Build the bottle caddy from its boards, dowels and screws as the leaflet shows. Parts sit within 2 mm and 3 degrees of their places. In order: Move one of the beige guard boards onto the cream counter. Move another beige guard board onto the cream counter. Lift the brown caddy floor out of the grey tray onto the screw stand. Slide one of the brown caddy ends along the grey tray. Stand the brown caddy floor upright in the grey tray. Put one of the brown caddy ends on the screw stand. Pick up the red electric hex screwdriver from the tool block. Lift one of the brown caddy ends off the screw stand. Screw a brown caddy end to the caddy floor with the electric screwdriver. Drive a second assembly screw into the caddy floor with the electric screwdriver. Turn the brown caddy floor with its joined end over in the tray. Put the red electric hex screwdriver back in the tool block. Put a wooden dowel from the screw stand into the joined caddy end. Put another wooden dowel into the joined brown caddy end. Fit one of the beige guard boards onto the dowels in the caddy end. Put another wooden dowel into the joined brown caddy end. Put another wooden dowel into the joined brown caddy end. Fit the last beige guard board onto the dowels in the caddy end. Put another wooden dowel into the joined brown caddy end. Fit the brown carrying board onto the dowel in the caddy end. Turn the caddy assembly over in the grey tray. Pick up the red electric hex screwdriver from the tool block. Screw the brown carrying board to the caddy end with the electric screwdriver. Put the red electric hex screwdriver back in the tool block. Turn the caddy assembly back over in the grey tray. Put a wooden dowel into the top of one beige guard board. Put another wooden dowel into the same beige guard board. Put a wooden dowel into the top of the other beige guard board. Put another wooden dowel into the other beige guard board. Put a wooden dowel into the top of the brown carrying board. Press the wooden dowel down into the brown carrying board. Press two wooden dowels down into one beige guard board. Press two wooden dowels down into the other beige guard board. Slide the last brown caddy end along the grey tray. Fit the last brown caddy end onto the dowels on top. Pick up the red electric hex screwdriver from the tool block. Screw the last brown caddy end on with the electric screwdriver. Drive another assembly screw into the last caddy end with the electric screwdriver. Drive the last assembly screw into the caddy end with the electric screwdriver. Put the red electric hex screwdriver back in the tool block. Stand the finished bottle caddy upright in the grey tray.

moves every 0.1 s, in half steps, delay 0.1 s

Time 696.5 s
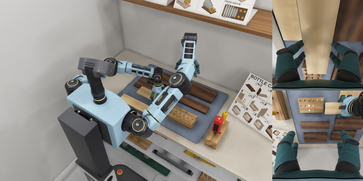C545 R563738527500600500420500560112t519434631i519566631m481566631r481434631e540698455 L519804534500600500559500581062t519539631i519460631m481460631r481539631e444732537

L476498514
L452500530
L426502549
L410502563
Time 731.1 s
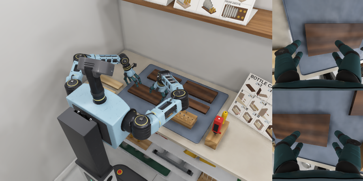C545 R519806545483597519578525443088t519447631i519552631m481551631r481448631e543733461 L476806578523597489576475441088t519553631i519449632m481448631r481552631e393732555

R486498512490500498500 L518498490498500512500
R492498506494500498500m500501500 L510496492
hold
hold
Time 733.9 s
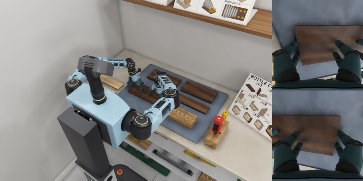C545 R515816549484598512578520441092t519447631i519556630m481556630r481448631e533739469 L481816575516598488578480441093t519553631i519443630m481443630r481553631e405737554

R492498502i500491502m500491502 Lm500512502
R492494502i500489502m500489502 L508494490i500513502m500513502
R494486500i500488502m500488502 L508486490m500514502e504490500
R494474500i500487502m500487502 L508474492i500514502
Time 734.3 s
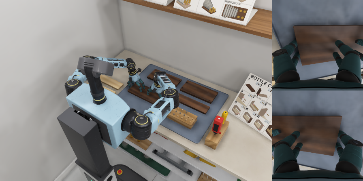C545 R515816549484598512578520441094t519447631i519557630m481558630r481448631e532739470 L481816575515598488578481441094t519553631i519443630m481443630r481553631e405737554

R492462500i500486502m500486502 L506462492i500515502m500515502
R492450500i500485502m500485502 L504452490i500516502m500516502
R492442500i500484502m500484502 L506442490
R492440500m500483502 L506440490i500517502m500517502
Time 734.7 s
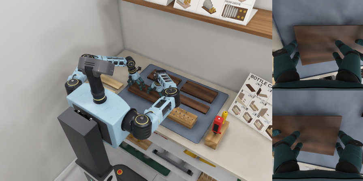C545 R515811550484598512578520441094t519447631i519557630m481558630r481448631e534736469 L481812575516598488578480441093t519553631i519443630m481444630r481553631e404734555

R492442500i500483502m500482502 L508442492i500517502m500517502
R492450500i500482502m500482502 L506450492i500518502m500518502
R492458500i500482502m500481502 L508456492i500518502m500518502
R490470500i500481502m500481502 L506468490i500519502m500519502
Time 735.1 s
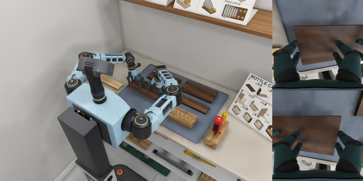C545 R515802549484598512578520441093t519447631i519556630m481557630r481448631e536732468 L481803575516598488578480441092t519553631i519444631m481444631r481553631e402730555

Rm500481502
R490490500i500481502m500480502 Li500519502m500519502
Ri500480502
Rm500479502 Li500520501m500520501
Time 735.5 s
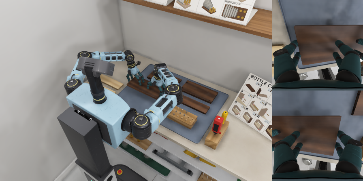C545 R515799549484598512578520441092t519447631i519555631m481556631r481448631e536730468 L481799575516598488578480441092t519553631i519445631m481445631r481553631e401728555

Ri500480502m500479502
R490494502m500479502 L510494488i500520501
R490486500i500479501 L510486488i500520501m500520501
R492478496m500478501 L514478484
R502478486 L522476474i500520501
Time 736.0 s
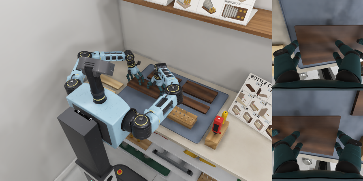C545 R516798549485598512578519440091t519447631i519555631m481555631r481448631e536730468 L481799576516598488578480441091t519553631i519446631m481446631r481553631e402728555

R512482472m500478501e524486480 L534480460
R526488458i500479501m500478501e536486468 L546486444i500521501m500520501
R534492446m500478501 L555490432m500521501
R544496436 L563494420
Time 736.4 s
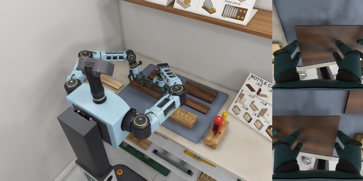C545 R520796544485598512578519441091t519447631i519554631m481554631r481448631e541727464 L485796571516598488578480441091t519553631i519446631m481446631r481553631e403727555

R549496430i500479501m500477501 L569494413
R553498424 L573494407
R553498422 L575494405
R555498420i500478501 L575494403i500522501
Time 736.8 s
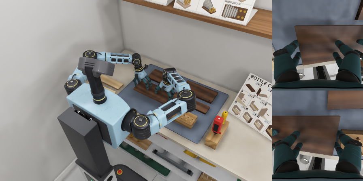C545 R530796531485598512578520441091t519447631i519554631m481554631r481448631e550726452 L495796558515598488578481441091t519553631i519446631m481446631r481553631e411727554

R555498422 L573494403m500522501
R555498422 L573494403
R555498422m500476501 L573494405
R555498422e516504452 L575494405e580494463
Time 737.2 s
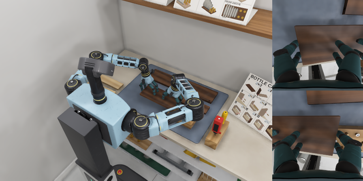C545 R542797517484598512578520441090t519447631i519554631m481554631r481448631e557726438 L506796544515598488578481441091t519553631i519446631m481446631r481553631e421727551

R555498422e515498424 L573494405
R553496422e511500424 L573494405i500523501
R553496422e507502424 L571496405m500523501
R553498424e504504432 L571496405
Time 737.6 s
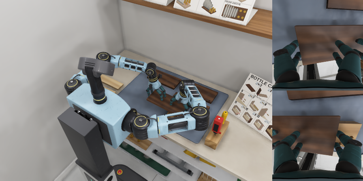C545 R553797503484598512578520441090t519447631i519554631m481554631r481448631e560725423 L518796530515598488578481441090t519553631i519446631m481446631r481553631e433726545

R551498428i500477501m500475501e500502436 L569494409
R546498434 L563494416
R540498440 L557494424
R532496450 L550496434498500496500
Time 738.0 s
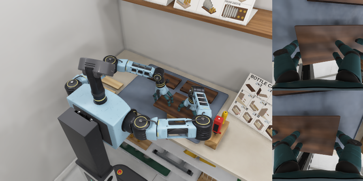C545 R564797490484598512578520441090t519447631i519553631m481553631r481448631e561726410 L529796517515598488578481441090t519553631i519446631m481446631r481553631e445727537

R524496460 L542496442i500524501
R516496472i500477501 L534496452m500524501
R508498480 L526496460
R500504490 L518502472
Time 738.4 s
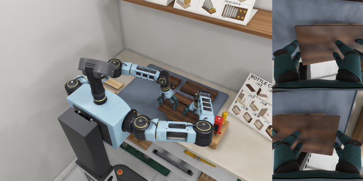C545 R570797483484598512578520441090t519447631i519553631m481553631r481448631e560726403 L535796510515598488579481441090t519553631i519446631m481446631r481553631e452728530

R492510500 L510508480
R488514506 L506514486
R486516508 L504516488
R486516508 L506518490i500525501m500525501
